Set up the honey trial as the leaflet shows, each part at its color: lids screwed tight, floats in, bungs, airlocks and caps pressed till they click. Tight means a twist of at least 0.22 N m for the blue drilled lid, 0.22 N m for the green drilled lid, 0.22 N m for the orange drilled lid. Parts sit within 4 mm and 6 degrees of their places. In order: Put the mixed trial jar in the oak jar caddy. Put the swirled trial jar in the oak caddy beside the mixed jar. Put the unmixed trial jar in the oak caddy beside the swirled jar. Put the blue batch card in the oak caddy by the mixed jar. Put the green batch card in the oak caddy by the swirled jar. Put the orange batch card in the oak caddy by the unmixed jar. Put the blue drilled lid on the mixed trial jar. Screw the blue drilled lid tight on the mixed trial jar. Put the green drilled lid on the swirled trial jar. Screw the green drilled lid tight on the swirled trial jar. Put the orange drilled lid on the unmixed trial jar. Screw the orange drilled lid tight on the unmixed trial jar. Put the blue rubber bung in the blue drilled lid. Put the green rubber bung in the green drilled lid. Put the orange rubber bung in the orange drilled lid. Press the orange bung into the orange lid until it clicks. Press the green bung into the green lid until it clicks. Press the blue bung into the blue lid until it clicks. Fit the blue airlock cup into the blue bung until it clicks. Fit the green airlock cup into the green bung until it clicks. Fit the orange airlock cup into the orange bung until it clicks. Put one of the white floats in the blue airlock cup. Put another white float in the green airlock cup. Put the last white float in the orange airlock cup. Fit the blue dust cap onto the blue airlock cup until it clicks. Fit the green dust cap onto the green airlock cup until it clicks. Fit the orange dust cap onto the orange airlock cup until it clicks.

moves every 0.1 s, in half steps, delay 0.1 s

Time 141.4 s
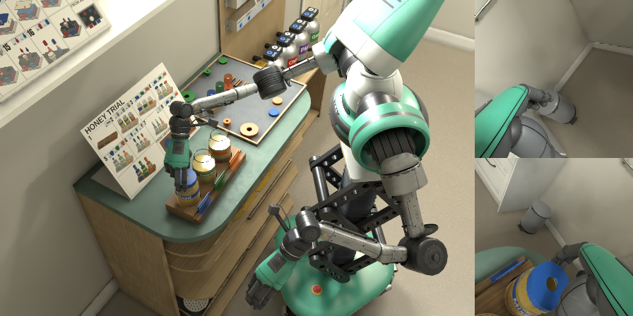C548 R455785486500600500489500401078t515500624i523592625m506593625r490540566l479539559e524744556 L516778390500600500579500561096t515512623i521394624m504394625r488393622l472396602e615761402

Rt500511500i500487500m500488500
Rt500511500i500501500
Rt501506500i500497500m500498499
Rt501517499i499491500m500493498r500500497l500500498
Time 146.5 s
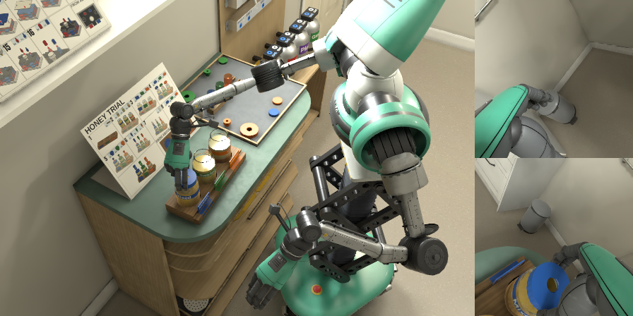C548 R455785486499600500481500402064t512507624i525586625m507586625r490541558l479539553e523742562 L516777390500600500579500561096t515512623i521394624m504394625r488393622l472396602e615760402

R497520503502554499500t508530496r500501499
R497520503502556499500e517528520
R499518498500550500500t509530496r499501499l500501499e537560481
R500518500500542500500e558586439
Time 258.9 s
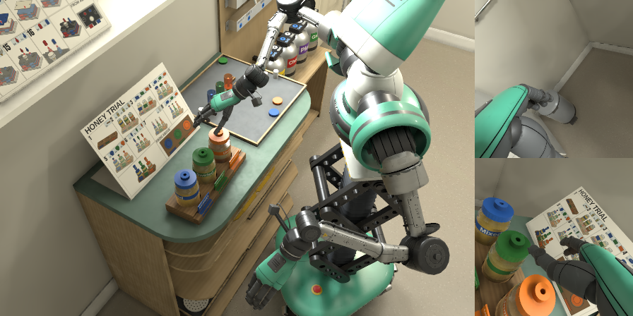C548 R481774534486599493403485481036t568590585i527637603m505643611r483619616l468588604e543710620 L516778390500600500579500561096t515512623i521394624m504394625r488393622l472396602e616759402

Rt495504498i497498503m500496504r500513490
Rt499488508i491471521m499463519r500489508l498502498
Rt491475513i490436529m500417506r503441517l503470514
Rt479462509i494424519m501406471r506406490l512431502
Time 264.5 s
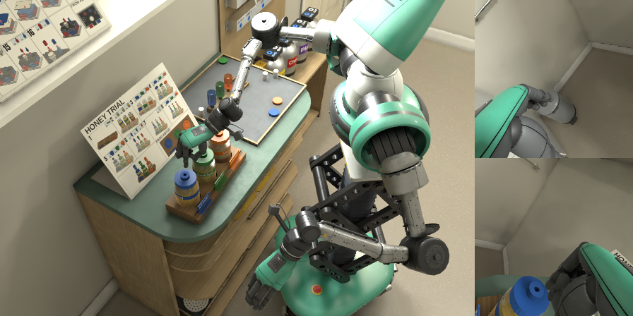C548 R456774487470593477417463459000t521544581i517548625m507543574r490540566l478538559e520716586 L515778390500600500579500561096t515512623i521394624m504394625r488393622l472396602e616759402

R498532494e498518489
R500528500
R498522501
R501524502
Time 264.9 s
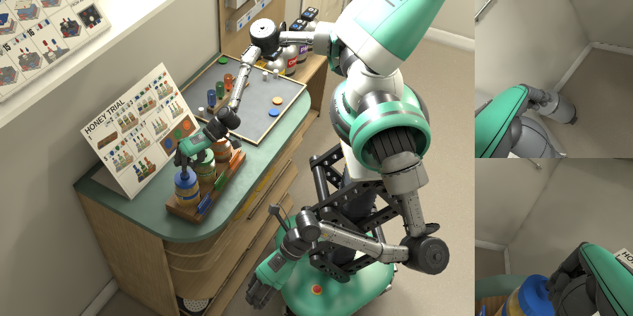C548 R456779486469592476418461459000t521544581i517548625m507543574r490540566l478538559e520719584 L516777390500600500579500561096t515512623i521394624m504394625r488393622l472396602e616759402

R500532503
R498538501i500499500
R498538501i500498499
hold
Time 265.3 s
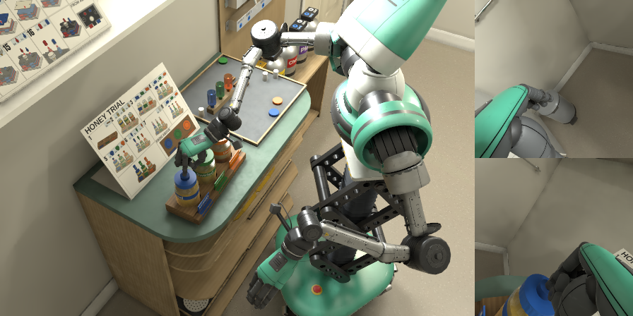C548 R456779486467591475418459459000t521544581i517549625m507543574r490540566l478538559e520721585 L516777391500600500579500561096t515512623i521394624m504394625r488393622l472396602e616759402

R496536501i500499500
hold
R498534501
R498518501i500499500
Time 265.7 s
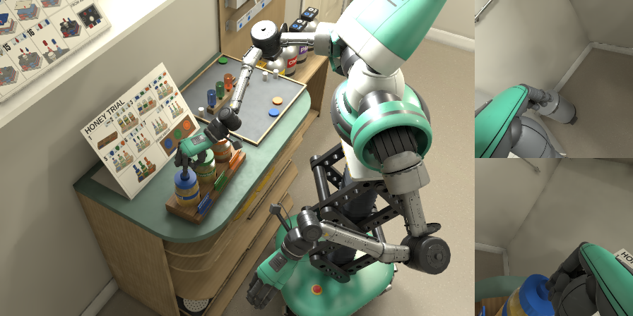C548 R456779486467591475418459459000t521544581i517549625m507543574r490540566l478538559e520721585 L516777391500600500579500561096t515512623i521394624m504394625r488393622l472396602e616759402

R497498500
R494474500i501497499e496470498
R497450500
R504444502
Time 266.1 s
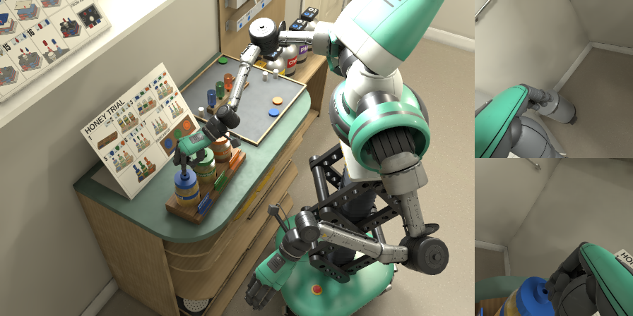C548 R455774486469592476417462459000t521544581i518547624m507543574r490540566l478538559e519716585 L515778390500600500579500561096t515512623i521394624m504394625r488393622l472396602e616759402

R505456503i499501500
R501474502
R499492498
Ri500499500
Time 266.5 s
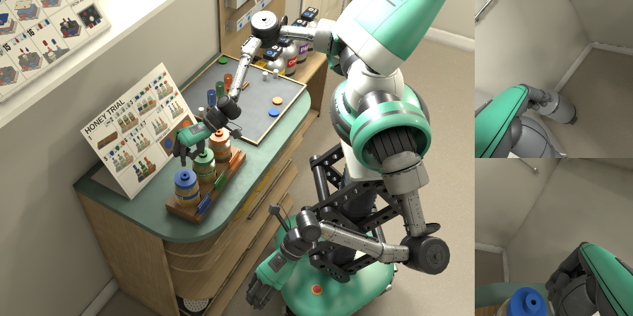C548 R456768486469592476417462459000t521544581i517548624m507543574r490540566l478538559e520713586 L516777390500600500579500561096t515512623i521394624m504394625r488393622l472396602e616759402

hold
Ri500501500
Rt500500507i499509502m499500504
Rt498491529i499525505m499504522
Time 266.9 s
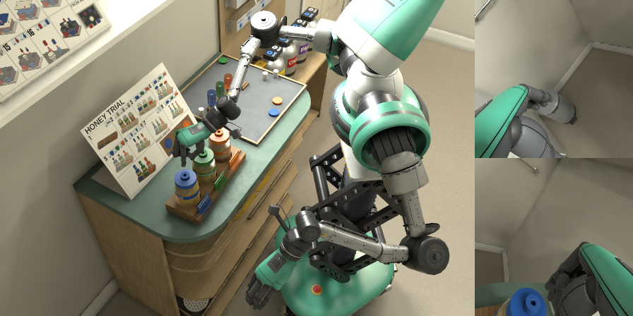C548 R456768486469592476417462459000t521544582i517548624m506543575r490540566l478538559e520713586 L516777390500600500579500561096t515512623i521394624m504394625r488393622l472396602e616759402

Rt495468542i503546503m498527543l501500500
Rt495449535i506547500m500552545
Rt496455516i505535496m499552528l501501500
Rt499472500i504518496m502536508
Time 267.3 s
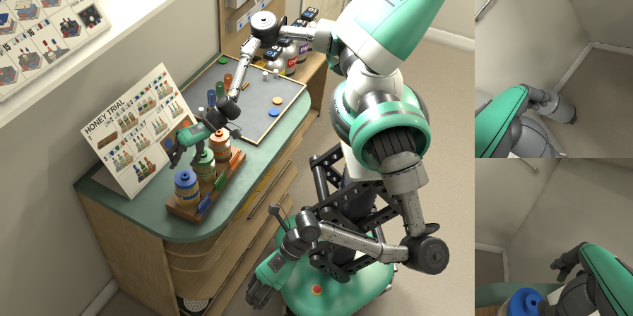C548 R456768486469592476417462459078t516499626i521596627m505588626r490540566l478539559e520713586 L516777390500600500579500561096t515512623i521394624m504394625r488393622l472396602e616759402

Rt499489497i502510497m501518500
hold
hold
hold
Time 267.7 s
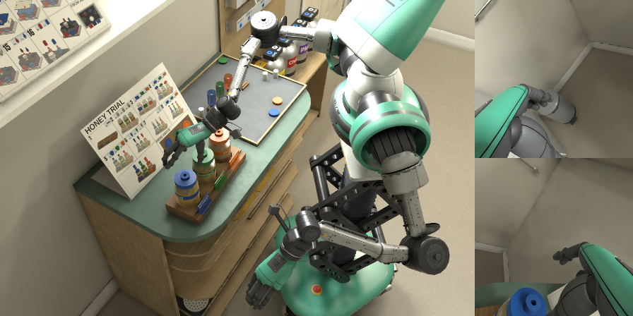C548 R456768486469592476417462459096t515489623i523605625m506606626r490540566l478539559e520713586 L516777390500600500579500561096t515512623i521394624m504394625r488393622l472396602e616759402

hold
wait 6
R502486517t500508502i501497501m501498500
R506474540502502499500t500514502i501492501m501493500
R509476571503508495500t500517502i500488501m500489500e521470551
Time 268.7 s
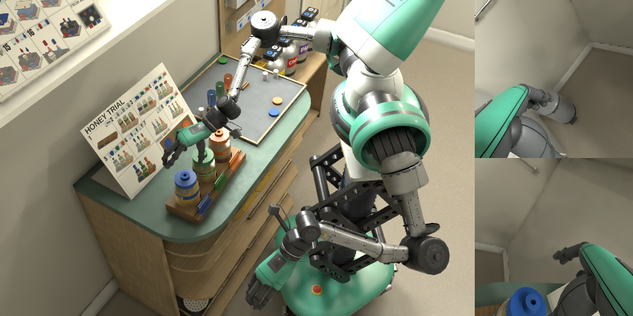C548 R456766488469592476417462459096t515492624i524603625m506605626r490540566l478539559e521711590 L516778390500600500579500561096t515512623i521394624m504394625r488393622l472396602e616759402

R512488596506514492500t500512500i500492499m500489500e531472566
R514500613506516489500t500510500m500488500e542482575
R515508620506516489500t500504500i500495499m500488500e548486573
R516512624506518489500t500507500i500489500m500488500e555488574
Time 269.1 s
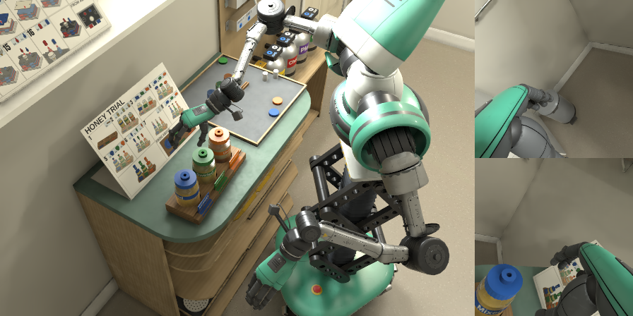C548 R459764510473595483411468466068t515508625i524592625m506590626r490540566l478539559e529707605 L516777390500600500579500561096t515512623i521394624m504394625r488393622l472396602e616759402

R516516624507518486500t501507499i500497500m500500499e559494571
R516518624507516486500t502524497i499492500m500494499r500501498l501500498e562500565
R515516623506516489500t500501500i500498500m500497500r500501500l501500500e564496558
R517524623507518486500i500495500r500500501e563502551
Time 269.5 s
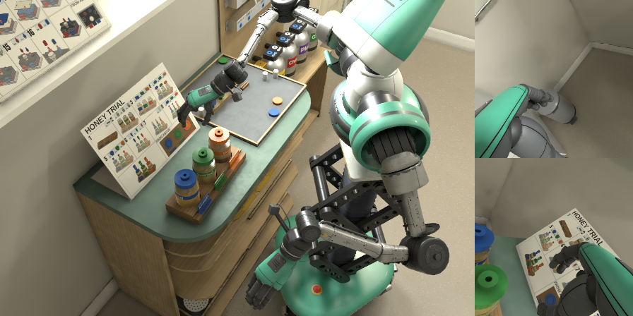C548 R462768537479597490406477477044t516523623i523583626m506582625r490540565l479539558e543706619 L516778390500600500579500561096t515512623i521394624m504394625r488393622l472396602e615760402

R515520623505518488500e568506547
R515524623505516488500l500500501e564506540
R515526623505516488500
R516530622504516486500
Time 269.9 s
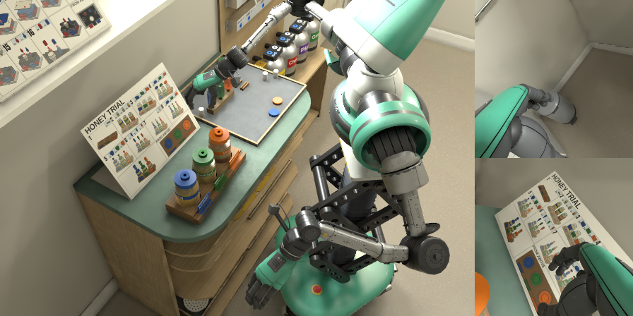C548 R466773564487599495402486488051t515514624i523580626m506580625r490540566l479539560e557708628 L516778390500600500579500561096t515512623i521394624m504394625r488393622l472396602e616759402

R513528621504518486500
R512532617505518488500
R513536609504516489500
R510538584502512490500
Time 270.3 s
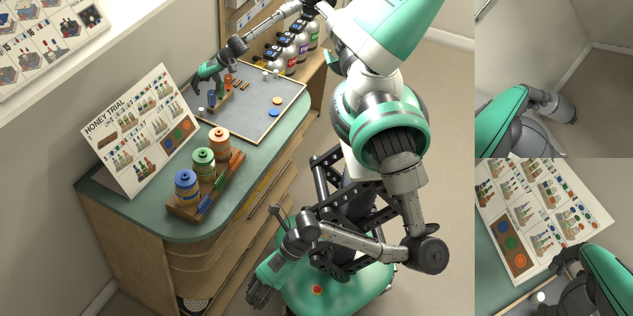C548 R469780590496600499400496501051t515514625i523580626m506580625r490540566l479539560e568710633 L516777390500600500579500561096t515512623i521394624m504394625r488393622l472396602e616759402

R508534557502508493500
R505526533
R501516513
R500508503
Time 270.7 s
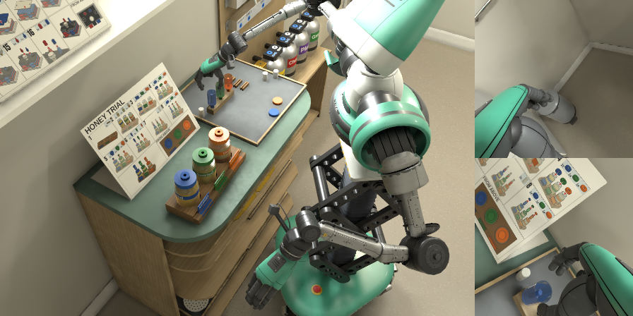C548 R471786601500600500400500506051t515514625i523580626m506580625r490540566l479539560e569711633 L516777390500600500579500561096t515512623i521394624m504394625r488393622l472396602e616759402

hold
R500500500
hold
R500504500
R502520499
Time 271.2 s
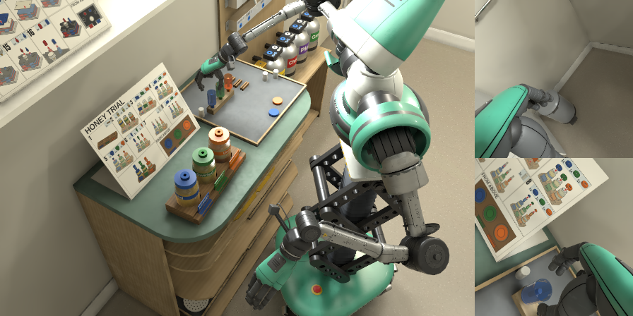C548 R471787601500600500400500506051t515514625i523580626m506580625r490540566l479539560e569711633 L516777390500600500579500561096t515512623i521394624m504394625r488393622l472396602e616759402

R502540499
R500548500
R501544502e482500495
R502526499
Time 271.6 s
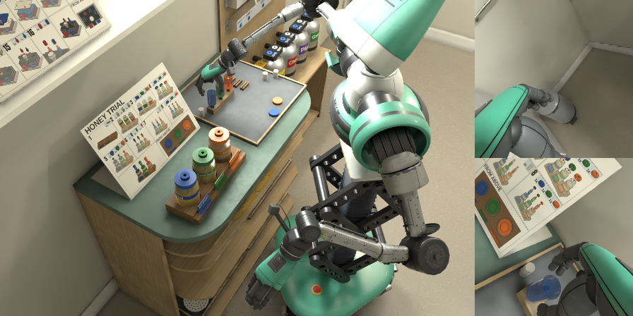C548 R471796601500600500400500506051t515514625i523580626m506580625r490540566l479539560e566712632 L516777390500600500579500561096t515512623i521394624m504394625r488393622l472396602e616759402

R500506500
hold
hold
Rt500503500i500497500m500497500
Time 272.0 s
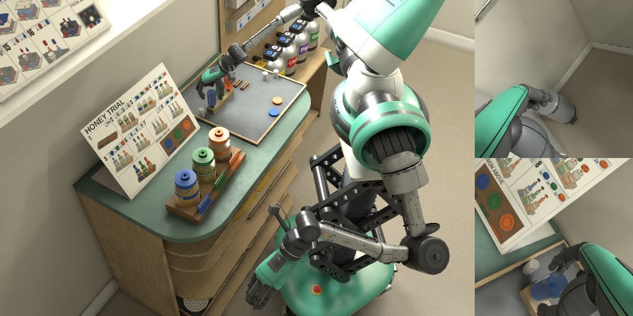C548 R471798601500600500400500506051t515514625i523580626m506580625r490540566l479539560e565712632 L516778390500600500579500561096t515512623i521394624m504394625r488393622l472396602e616759402

Rt500509500i500492500m500491500
Rt500512500i500488500m500488500
Rt500512500i500488500m500488500
Rt500511500i500488500m500489500
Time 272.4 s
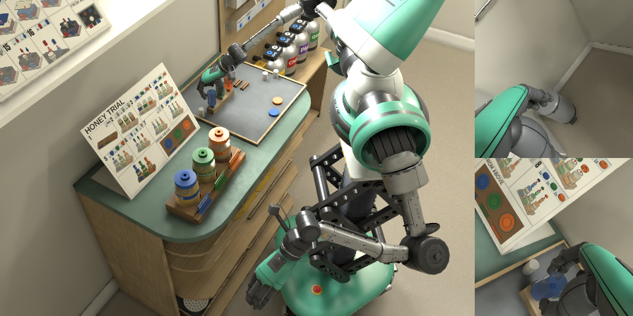C548 R471798601500600500400500506031t515523625i524569626m506569626r490540566l479539560e565712632 L516778390500600500579500561096t515512623i521394624m504394625r488393622l472396602e616759402

Rt500501499i500499499m500499499
Rt501510497i499497498m500497498r500500498l500500499
Rt502519494i499494497m500494496r500500497l500500497
Rt502523493i499490497m499490496l501500497
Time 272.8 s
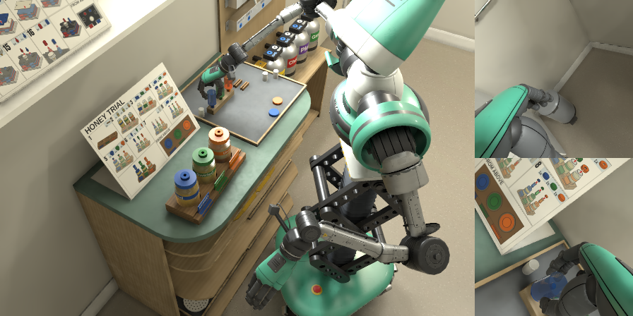C548 R471798601500600500400500506029t515524624i524568625m506569625r490540565l478539559e565712632 L516778390500600500579500561096t515512623i521394624m504394625r488393622l472396602e616759402

Rt502521494r500500497
Ri498489497m499489496r500500497l501501498
Rl501500498
Rr500500497l500500498
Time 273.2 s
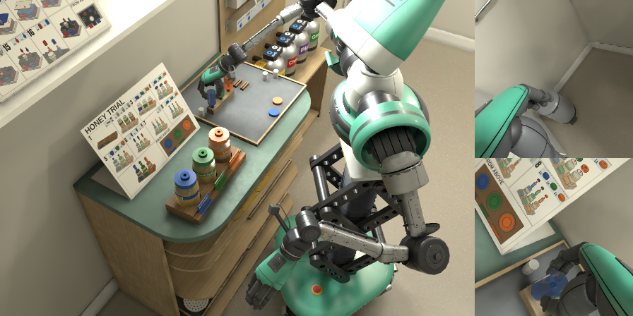C548 R471798601500600500400500506028t515525624i524568625m505568625r490540562l479540556e565712632 L516777390500600500579500561096t515512623i521394624m504394625r488393622l472396602e616759402

R500496500l500500498
R500476500r500501497l500500498
R500452497
R497436479500498500500r500501498l500501498
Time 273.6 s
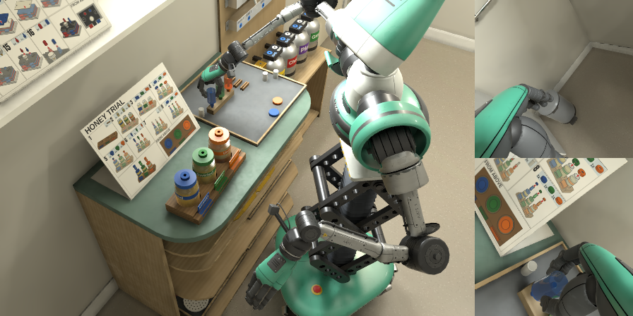C548 R471793601500600500400500506028t515525624i523568625m505568625r490540559l479540553e567711632 L516778390500600500579500561096t515512623i521394624m504394625r488393622l472396602e616759402

R495432454500496500500
R491440429500492500500
R488448410500488500500r500501499l500501499
R487456400499488498500
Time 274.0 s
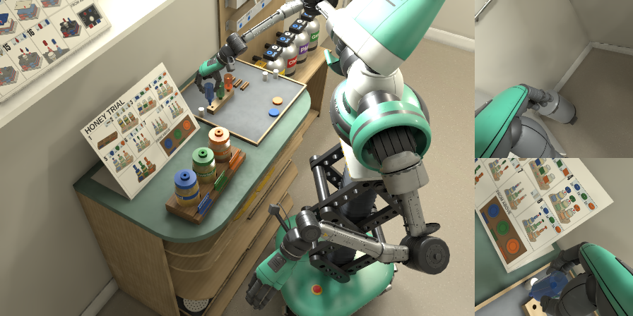C548 R469780587499600500400499500028t515525624i523568625m505568625r490541557l478541552e564709631 L516777390500600500579500561096t515512623i521394624m504394625r488393622l472396602e616759402

R485460398499488498500e441478475
R486462396500488500500r499501499
R484464397500488500500
R486468396500488500500
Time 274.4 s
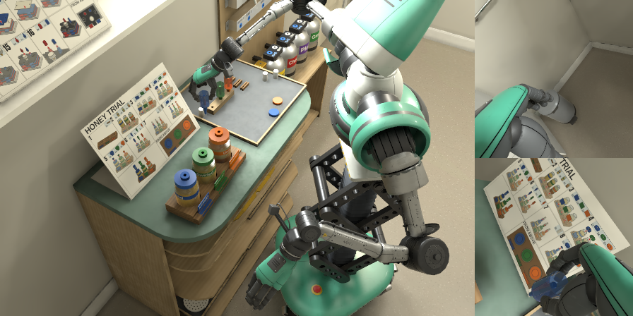C548 R466771564500600500400500491028t515525624i523568625m505568625r490542556l478542551e551705625 L516777390500600500579500561096t515512623i521394624m504394625r488393622l472396602e616759402

R487470397500488500500
R487470397500488500500e440476449
R486470396498488501500e440476444
R484470394498488501500e443480438
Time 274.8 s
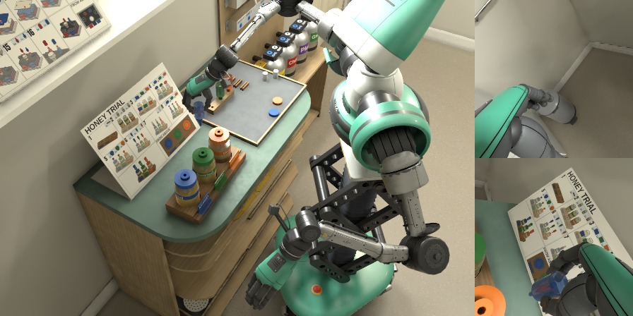C548 R463765542500600500402500482028t515525624i523568625m505568625r489542556l478542551e538700614 L515777390500600500579500561096t515512623i521394624m504394625r488393622l472396602e616759402

R487476394500488500500e445486434
R486472393500488500500e449484430
R487478394500488500500e454488426
R487478394498488501500e456492422
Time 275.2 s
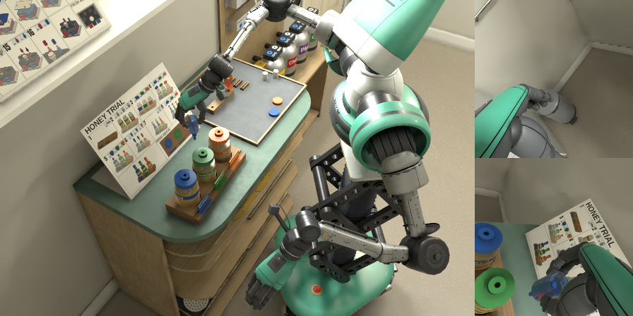C548 R460760518501600500404501473028t515525624i523568625m505568625r489542556l478542551e526697598 L516778390500600500579500561096t515512623i521394624m504394625r488393622l472396602e616759402

R486478396498488501500e463494421
R484482394498488501500t501520494r500501499e467496414
R486488396498488501500
R489494411498490501500
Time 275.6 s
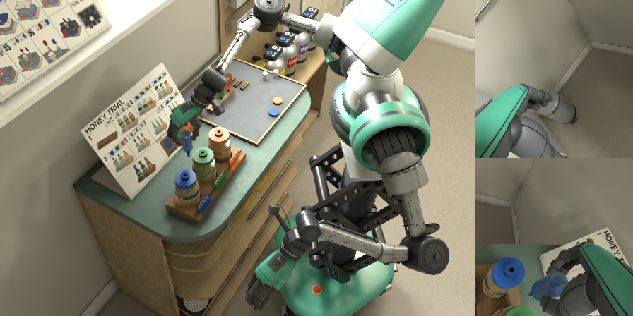C548 R457756495501600500406501465028t515525624i523568625m505568625r490543556l478542551e519697580 L516777390500600500579500561096t515512623i521394624m504394625r488393622l472396602e616759402

R490502431498492501500
R494508460
R498510483
R499506496
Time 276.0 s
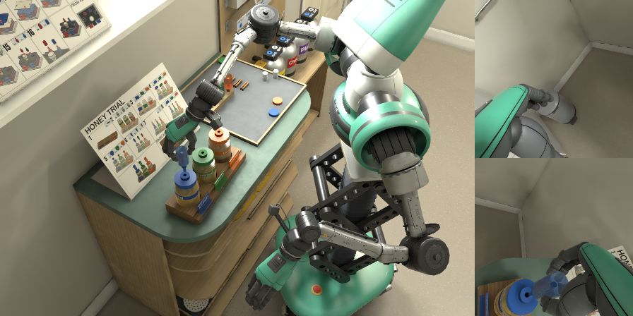C548 R455757485500600500408500461028t515525624i523568625m505568625r490543556l478542551e517699571 L516778390500600500579500561096t515512623i521394624m504394625r488393622l472396602e616759402

R500502500
hold
hold
R500510503
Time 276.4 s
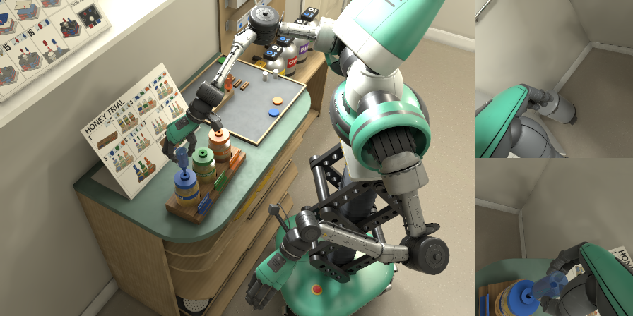C548 R455758485500600499408500461028t515525624i523568625m505568625r490543556l478542551e517699571 L516778390500600500579500561096t515512623i521394624m504394625r488393622l472396602e616759402

R501520504
R500522503500500503500
R500516500e499498496
R500514500500500500500e500498497
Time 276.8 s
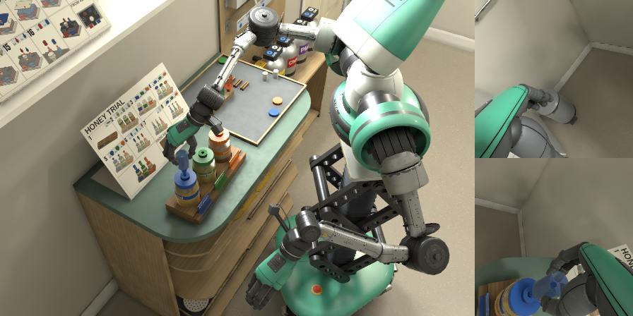C548 R455762485499600499408499461028t515525624i523568625m505568625r490543556l478542551e517700571 L516778390500600500579500561096t515512623i521394624m504394625r488393622l472396602e616759402

R500510500
R500506500
R501502502
hold
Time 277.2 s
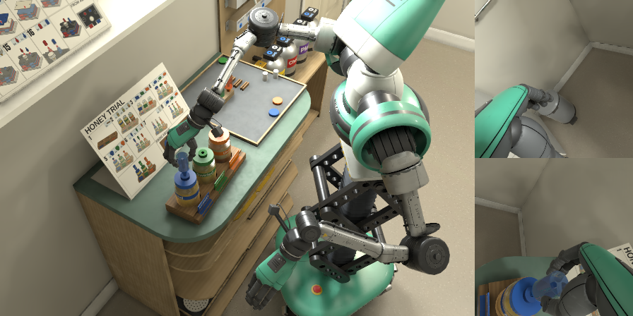C548 R455764485499600499408499461028t515525624i523568625m505568625r490543556l478542551e517701571 L516778390500600500579500561096t515512623i521394624m504394625r488393622l472396602e616759402

R500500500
Rt501525492i498486496m501487495
Rt504540483i497478493m500480492r500500501
Rt506546477i497474491m499476489
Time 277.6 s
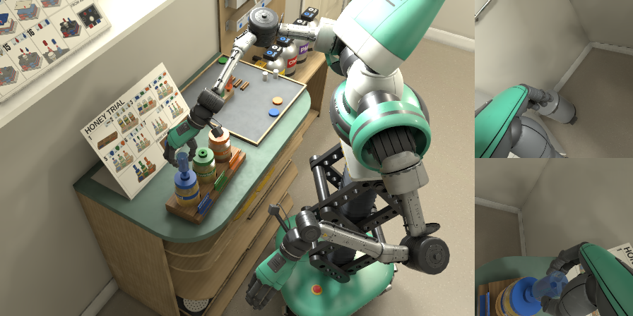C548 R455764485499600499408499461027t513525624i523567625m506568625r490543556l478542551e517701571 L516778390500600500579500561096t515512623i521394624m504394625r488393622l472396602e616759402

R500506500t507547476m499475489
R501514502t507547475i497474490
R501518502r500500499
R500518500t508547475
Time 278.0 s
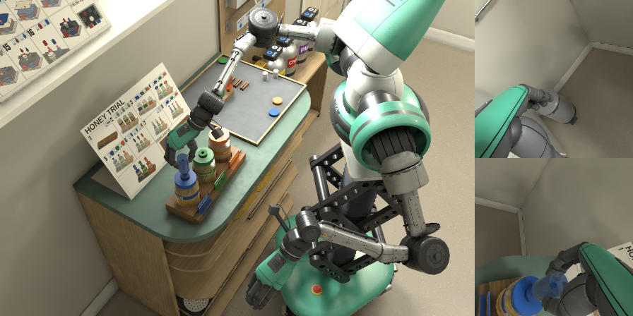C548 R455766485499600499408499461026t511526624i525566625m510568625r490543556l478542551e516702571 L516778390500600500579500561096t515512623i521394624m504394625r488393622l472396602e616759402

R500520500
R501526502t512547475i496476490m495475488
R500532503
R500538503t511547476
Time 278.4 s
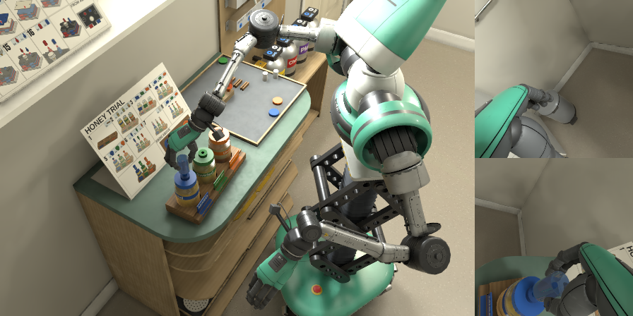C548 R456767485498600499408498461025t510527623i526565625m503568625r490543556l478542551e516703570 L516777390500600500579500561096t515512623i521394624m504394625r488393622l472396602e616759402

R498536504
hold
hold
hold
R498518501
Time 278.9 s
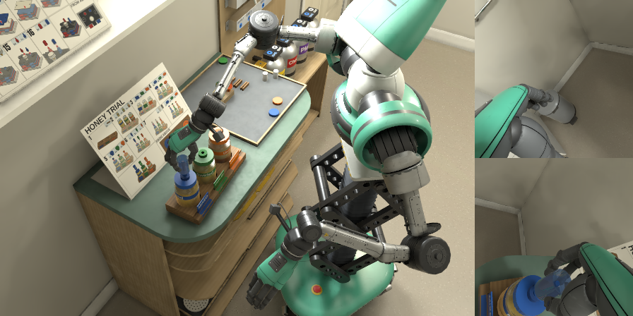C548 R456768485498600498408498461023t510527623i527565625m500565624r490543556l478542551e516703570 L516777390500600500579500561096t515512623i521394624m504394625r488393622l472396602e616759402

R498508501
R498500501
R498494501
R498492501
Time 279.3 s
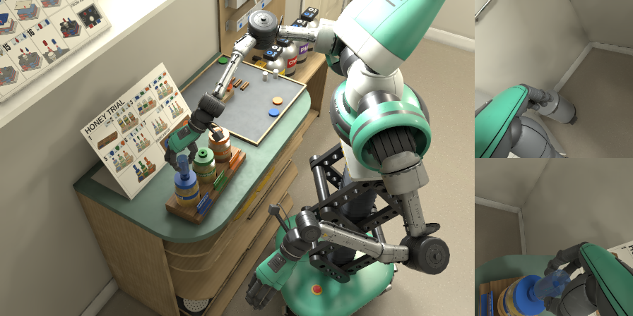C548 R456768485499600499408499461023t510527623i527565625m500565624r490543556l478542551e516703571 L516778390500600500579500561096t515512623i521394624m504394625r488393622l472396602e616759402

hold
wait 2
Rt505526492i496488497m504488496
Rt500499500i500499500m500499500
Ri500501500m499500500
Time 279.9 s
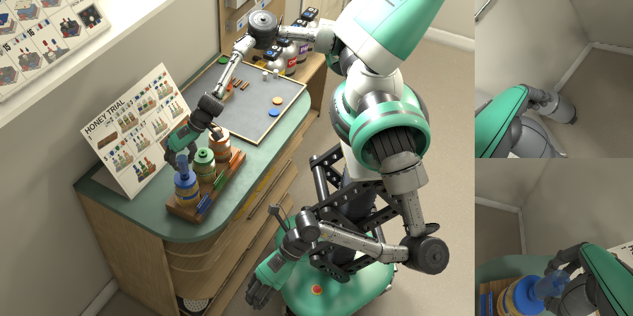C548 R455767485499600499408499461025t510527624i527566625m501566625r490543556l478542551e516703571 L515777390500600500579500561096t515512623i521394624m504394625r488393622l472396602e616759402

Rt500499499i500501499m499501499
Rt500500499i500502499m499502499
Rt500499500i500502500m499503500
Rt502492500i499509500m501509500r500500503l501498502
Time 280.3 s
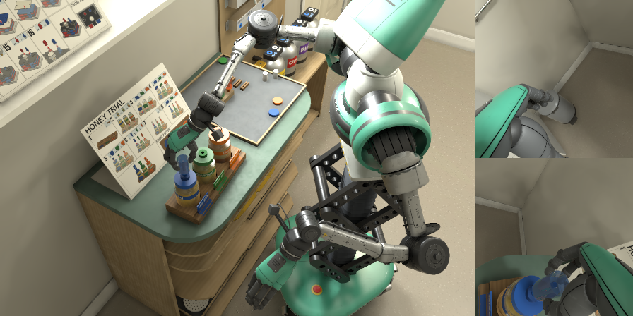C548 R455767485499600499408499461030t510523623i527568625m500568624r490543556l478542551e516703571 L516777390500600500579500561096t515512623i521394624m504394625r488393622l472396602e616759402

Rt504487501i498512501m504514501r500499504l501497503
Rt504491501i497509501m504510501r500498507l500499504
Rt503496500i498504500m504504500l500499503
Rt501501500m503500500r500500503
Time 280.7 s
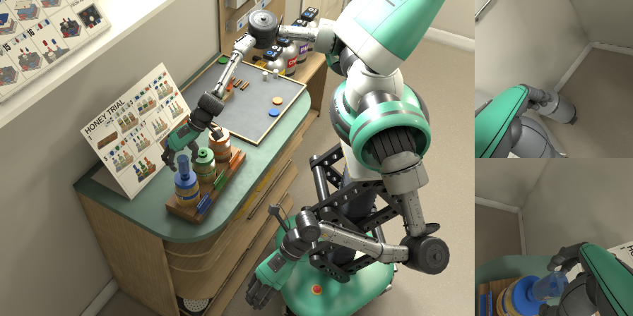C548 R455767485499600499408499461052t514512624i525580626m503580625r490541561l478539555e516703571 L516778390500600500579500561096t515512623i521394624m504394625r488393622l472396602e616759402

Rt501501500i499500500r500500502l501500502
Rr500500502l501500502
Rm501500500
Rr500500502l500500502
Rr500499501
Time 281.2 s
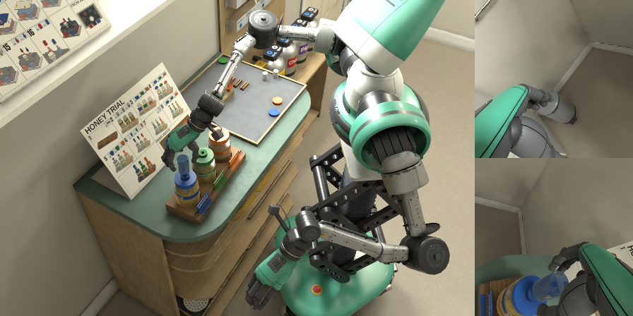C548 R455767485499600499408499461051t515513624i524580626m506580625r490541566l479539558e516703571 L516778390500600500579500561096t515512623i521394624m504394625r488393622l472396602e616759402

Rl500500502
R500484500
R500458500e502476499
R501446510
R505452527500502500500
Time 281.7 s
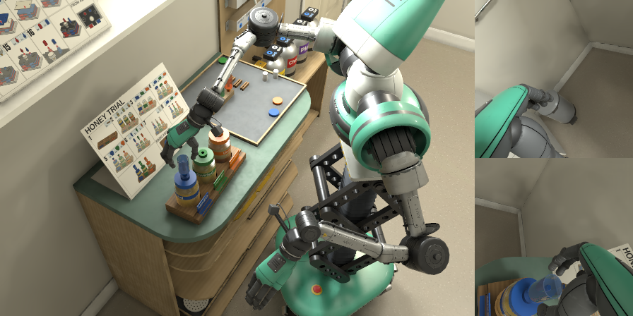C548 R455760486499600499408499461051t515513624i524580626m506580625r490540566l479539560e517699572 L516778390500600500579500561096t515512623i521394624m504394625r488393622l472396602e616759402

R511464555500506500500
R515480587500510500500
R520494610502514499500e532488594
R523502623502516499500e540488598
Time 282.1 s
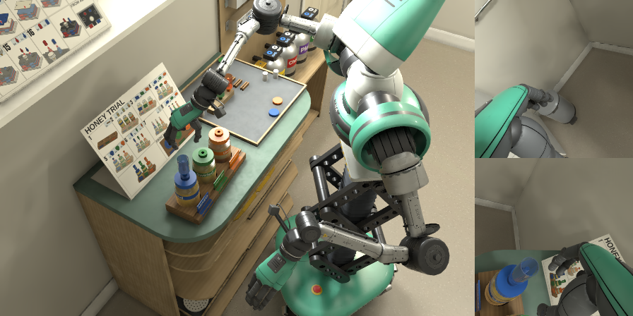C548 R458755503499600500405499468051t515513624i524580626m506580625r490540566l479539560e521696587 L516778390500600500579500561096t515512623i521394624m504394625r488393622l472396602e616759402

R524508628500516497500e549500601
R524514628500516497500e556508597
R524518628502516499500e562514592
R523520626502516499500e567514582
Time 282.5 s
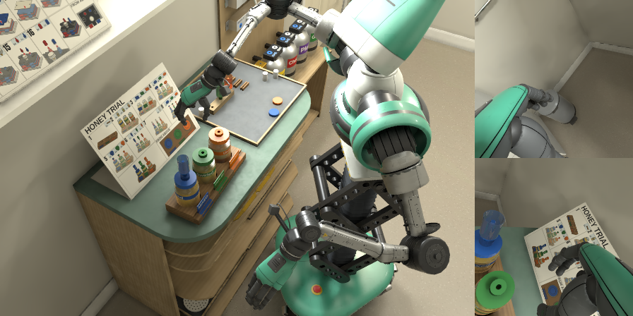C548 R464757530499600499402499480051t515513624i524580626m506580625r490540566l479539560e533697608 L516778390500600500579500561096t515512623i521394624m504394625r488393622l472396602e616759402

R523520626502516499500
R524526628500516497500
R523526626502516499500
R524530625502516499500e580524552
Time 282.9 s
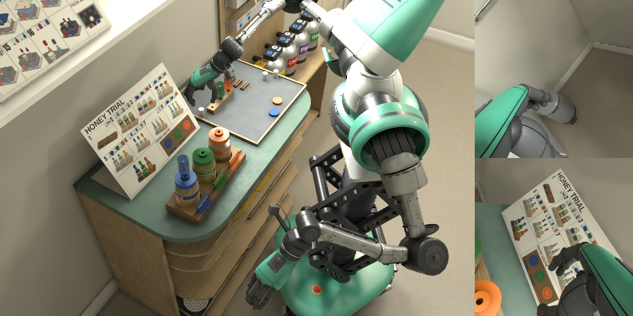C548 R468762558499600499400499492051t515513624i524580626m506580625r490540566l479539560e550703624 L516777390500600500579500561096t515512623i521394624m504394625r488393622l472396602e615760402

R523532623502516499500e582522545
R522534622500516500500e580524536
R523540623502516499500
R523540621502516499500
